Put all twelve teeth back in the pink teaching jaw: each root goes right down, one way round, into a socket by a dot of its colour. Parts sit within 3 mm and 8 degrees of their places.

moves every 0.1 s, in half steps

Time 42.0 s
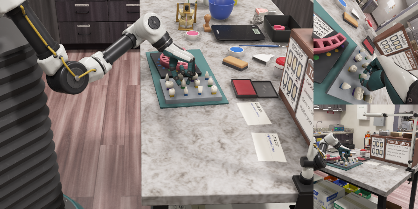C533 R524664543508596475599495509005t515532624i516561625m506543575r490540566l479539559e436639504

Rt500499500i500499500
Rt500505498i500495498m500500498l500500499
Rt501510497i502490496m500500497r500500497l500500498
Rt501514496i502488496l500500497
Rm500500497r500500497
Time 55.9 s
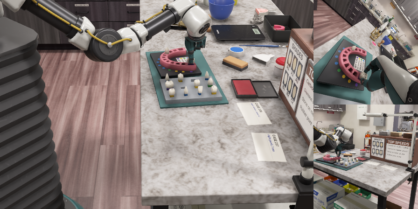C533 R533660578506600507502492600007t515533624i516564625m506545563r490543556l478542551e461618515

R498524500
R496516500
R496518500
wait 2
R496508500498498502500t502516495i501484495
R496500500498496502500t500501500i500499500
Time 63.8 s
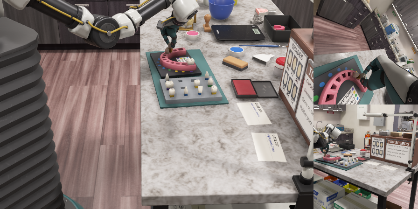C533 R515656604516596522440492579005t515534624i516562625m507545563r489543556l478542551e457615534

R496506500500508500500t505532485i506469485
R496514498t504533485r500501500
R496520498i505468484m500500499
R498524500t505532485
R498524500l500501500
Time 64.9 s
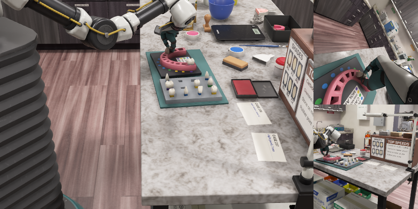C533 R515661604518596522443492582003t514535624i515561625m507545563r490543556l478542551e456617534

R498508500498494500500t503525490i504475490
R498500500498490500500t501509498i501491498
R498498500t500499500i499501500
R496494500t500497500i494503499
R498486500t501495500i499505500
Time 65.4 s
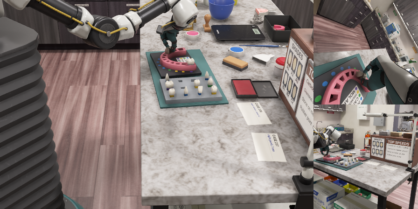C533 R515661604516596521440493579007t514532624i516564625m507545563r490543556l478542551e457616535

R496476500t501490500i499508500m500499505r500498503l501498503
R496462498i499507500m500498507r500499503l500499503
R496456494500504502500t501496500i499502500m500498508r500498506l500499504
R498464478500518502500m500500506r500499503l500499502
R498482456498536502500t500501500i500498500m499501505r500500502l501498504
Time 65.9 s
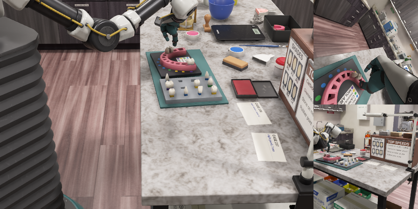C533 R515653601517596520447492584017t515525624i515570626m507543572r490541562l478540555e457617532

R496494428496558504500m500500502r500500502
R496496412496572506500m500500502l501499504
R496496402498580508500r500500502l501500502
R496496400498584508500r500500502
R496496402500584508500
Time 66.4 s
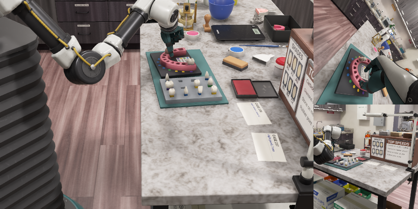C533 R514652576520598504511493599016t515525624i515569626m507543574r490541565l479539559e449631504

R498496404500586508500
R500498402502586508500r500499501
R500498400504584508500
R500498400504584508500
R500498400504586508500
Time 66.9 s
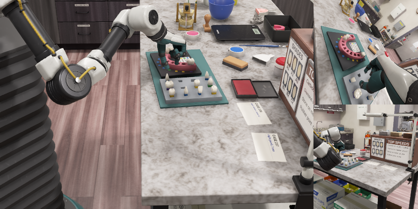C533 R514652550512599495577494564017t515525624i515569626m507543574r490540566l479539559e442631479

R500498402506582506500
R500498408506576506500
R502500424504564504500
R502504444502550502500
R500510466500532502500
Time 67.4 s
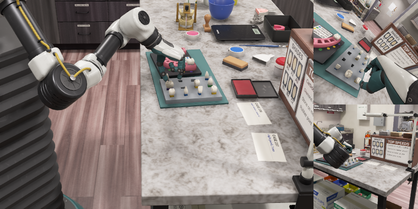C533 R514653530506600495599495513016t515525624i515569626m507543574r490540566l479539559e442623464

R498512484500516502500
R500510496
R500508500
hold
R498500502
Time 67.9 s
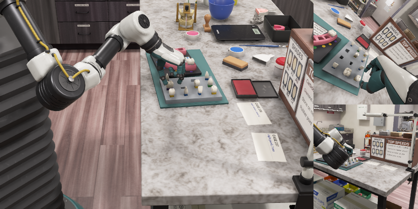C533 R514656529505600495600495509016t515525624i515569626m507543574r490540566l479539559e441624464

hold
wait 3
R500498504
hold
hold
R498498504
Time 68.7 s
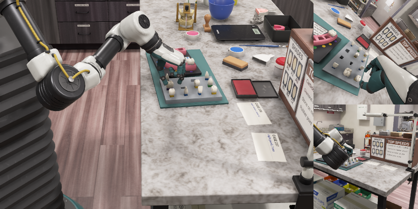C533 R514656529505600495600495509016t515525624i515569626m507543574r490540566l479539559e440624464

hold
hold
R498506502
R498516502
R498526502
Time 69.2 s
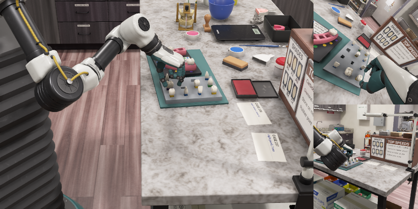C533 R514658529505600495600495509016t515525624i515569626m507543574r490540566l479539559e439626466

R500528502t500504500i500494500
R498522502
R498514502t500504500i500494500
R498508502t500504500i501494500
Rt500504500i501494500
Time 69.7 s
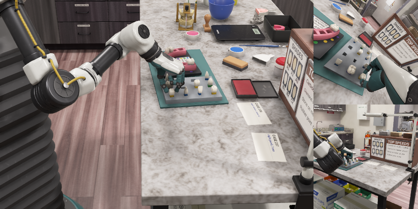C533 R514663529505600495600495509008t515530624i516562626m507543574r490540566l479539559e436629468

R500500502t500504500i501494500
Rt500502499i500496498
Rt501508498i501491497m500500498r500500498l500500499
Rt501513496i502486495m500500497r500500497l500500497
Rt501514495l501500497
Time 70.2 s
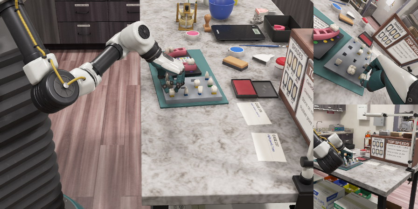C533 R514663529505600495600495509006t515530624i516559625m507543572r490540564l479539557e436629468

Rt501515495i502486495m500500497r500500497
Rm500500497r500500497l501501498
R498496502t502514496m500500497l500500498
R498492502m500500497r500500497l500500498
R498482502m500500497l500500498
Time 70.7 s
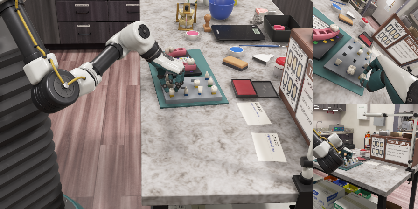C533 R514663529505600495600495509006t515531624i516559625m507544568r490540560l479539554e436629468

R498464502
R498446502m500500497r500501498l500501498
R498432502
R500434512500494500500
R502446528500482500500m500501498r500501498l500501499
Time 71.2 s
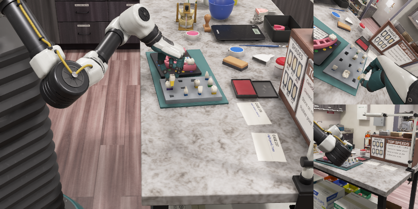C533 R514649530506600495599495512006t515531624i516559625m507544565r490541558l478540552e443621463

R506464558500462502500
R510484592498440502500
R514494618498424502500r499502499l500501499
R516498630498416502500
R516498628500416500500
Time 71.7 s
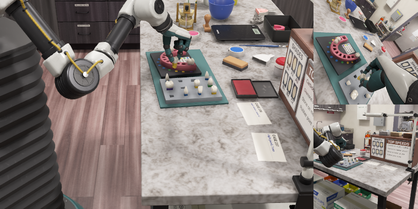C533 R518646556505600497575498566006t515531624i516559625m507545563r490543556l478542551e447629483

R514498624500418500500
R512498606500428500500
R508496586500440500500
R504496558500458498500
R500498530500478498500
